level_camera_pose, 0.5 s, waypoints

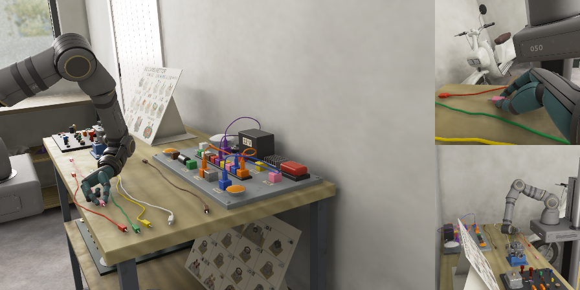R -308 370 906, 40 50 -76, -89 0 -47, 0, tips 15 31 105, 15 48 106, 5 37 57. Base. Camera 378, -2 26 96, 100 6 0
R423592477540550424411500453000t500500500i500500500m500500500 B500500500

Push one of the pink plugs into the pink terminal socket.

R424586477539551423410503457000t500510497i501487495m500500497
